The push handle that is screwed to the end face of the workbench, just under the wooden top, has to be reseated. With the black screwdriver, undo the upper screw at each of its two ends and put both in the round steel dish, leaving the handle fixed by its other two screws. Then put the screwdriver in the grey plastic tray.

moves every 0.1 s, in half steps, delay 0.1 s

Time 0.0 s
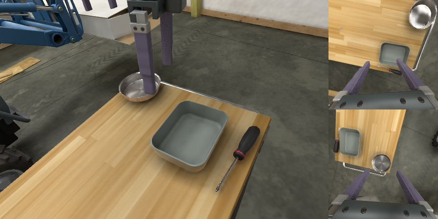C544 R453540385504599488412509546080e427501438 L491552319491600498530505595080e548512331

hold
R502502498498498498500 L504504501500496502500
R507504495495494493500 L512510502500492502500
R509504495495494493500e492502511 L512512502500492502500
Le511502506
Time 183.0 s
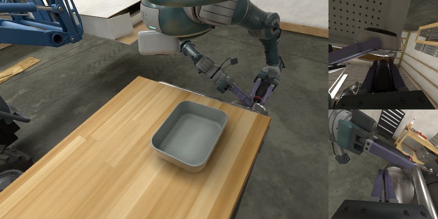C544 R567643387568550446459465416005e502604469 L564628376444500417578535447032e574579416

L495496495567500602500e492496517
L495498495569500606500e492498513
L495496493569500606500e495498509
L497498494569502606500e493500507
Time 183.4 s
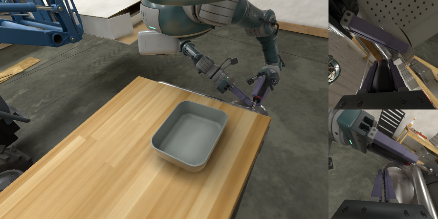C544 R567643387568550446459465416005e502604469 L564627377444500417534591477032e572578419

L497496494569502604500e495498507
L497498492569502604500e495500505
L497498492569500604500e499498506
L499500492567500604500e500500502
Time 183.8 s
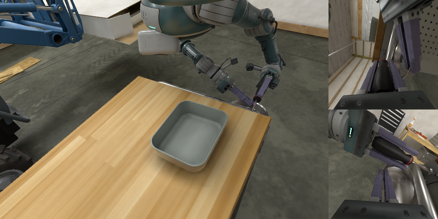C544 R567643388568550446459465416005e502603469 L564627376444500417468592522032e571578420

L497500492549500575500e500500502
L497500494524500535500
L497500494507500511500
hold
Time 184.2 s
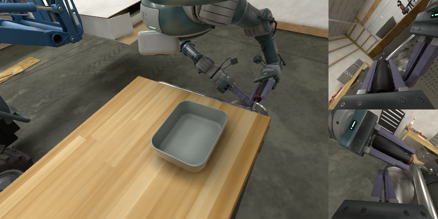C544 R567643388568550446459465416005e502604469 L565627376444500417435562544032e571579421

hold
L500500500
L503500506497500494500
L505500507475500462500
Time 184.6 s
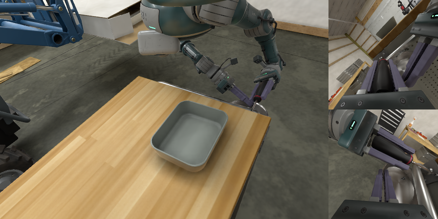C544 R567643387568550446459465416005e502604469 L565627376444499417435562544032e571579420

L503502506451500425500
L498502502436500403500
L498502502433500398500
L498502502433500398500
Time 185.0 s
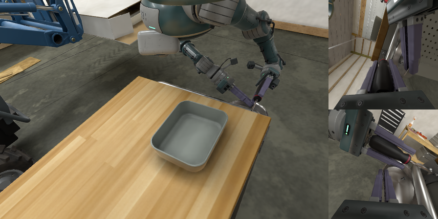C544 R567643387568550446459465416005e502604469 L565627377444500417474595517032e569580421

L500504500433500396500
L500504500433498396500
L502504500433498396500e498506500
L500504500433500398500
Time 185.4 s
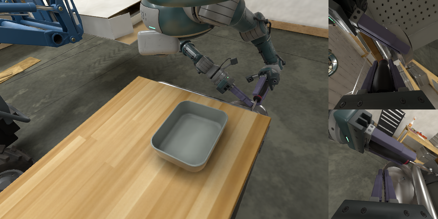C544 R567643387568550446459465416005e502604469 L565628378444500417541587472032e567582422

L502504498433500396500
L502502498431500396500e499506496
L502502498431498396500
L502502498433500398500
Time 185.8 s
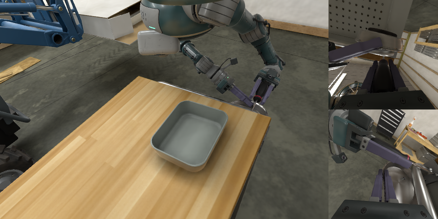C544 R567643387568550446459465416005e502604469 L565628378444500417581521445032e567583421

L503500496433500398500e501504496
L504500499433500398500
L504498499433498396500
L504498499431498396500e502500500
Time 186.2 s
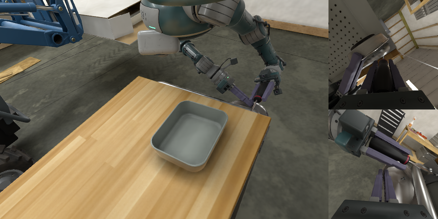C544 R567643387568550446459465416005e502603469 L566628377443500417568443454032e567584420

L502498498431500396500
L502498498431500398500e506498497
L502496498431500396500
L502496498433498398500e504494503
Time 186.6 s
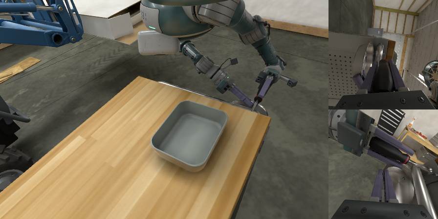C544 R567643387568550446459465416005e502604469 L566628377444499417511401493032e567584420

L502496500433498398500
L500496500433500398500e502496502
L498496500431500396500
L500496500433500396500e505492505
